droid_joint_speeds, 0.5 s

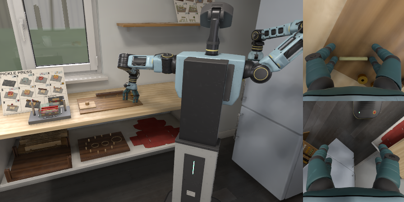R joints -7 136 28 126 -43 76 134, 348 -218 317, 0 0 -100, 0 100 0, 112, tips 19 -66 131, 19 66 131, -19 66 131, -19 -66 131. L joints 100 94 -125 84 -93 77 69, 290 602 29, -23 5 -97, 21 98 0, 83, tips 18 50 131, 19 -49 131, -19 -49 131, -19 50 131. Torso joints 750. Base. Camera -1074 -136 656, 85 35 -38, 38 -92 1

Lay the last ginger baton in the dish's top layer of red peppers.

[0.00, 0.00, 0.00, 0.00, 0.00, 0.00, 0.00, 0.00, 0.000, 0.000, 0.000, 0.000, 0.000, 0.000, 0.000, 0.000, 0.000, 0.000, 0.000, 0.000, 0.00, 0.00, 0.00, 0.00, 0.00, 0.00, 0.00, 0.55, 0.000, -0.027, 0.000, 0.000, 0.036, -0.001, 0.000, 0.035, -0.001, 0.000, -0.034, -0.001, 0.000, 0.000, 0.000, 0.000]
